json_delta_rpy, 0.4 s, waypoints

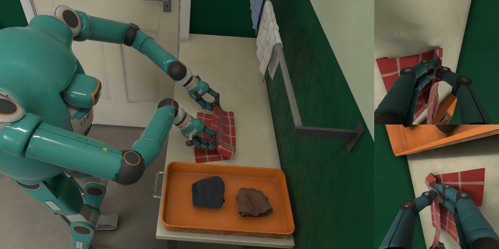R 572 33 848, 70 0 -71, -71 0 -70, 0, tips 0 -5 146, 12 2 146, -12 1 147. L 588 245 848, 71 0 -70, 70 1 71, 0, tips 0 4 146, 12 -4 146, -12 -2 147. Base. Camera 481 -742 1760, -1 69 -72, 100 5 4

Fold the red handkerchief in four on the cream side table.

{"right": {"position": {"x": -3.4, "y": -0.1, "z": -3.6}, "rotation": {"roll": 0.0, "pitch": 0.1, "yaw": 0.0}, "thumb": {"thumb_x": 0.0, "thumb_y": 23.9, "thumb_z": -13.6}, "index": {"index_x": 0.0, "index_y": -16.7, "index_z": -9.0}, "middle": {"middle_x": 0.0, "middle_y": -18.3, "middle_z": -9.8}}, "left": {"position": {"x": -3.0, "y": 0.0, "z": -3.0}, "rotation": {"roll": -0.1, "pitch": 0.1, "yaw": 0.0}, "thumb": {"thumb_x": 0.0, "thumb_y": -24.0, "thumb_z": -14.3}, "index": {"index_x": 0.0, "index_y": 17.4, "index_z": -8.7}, "middle": {"middle_x": 0.0, "middle_y": 18.8, "middle_z": -10.0}}, "base": {"forward": -0.3, "left": 0.1, "turn_left": 0.0}}
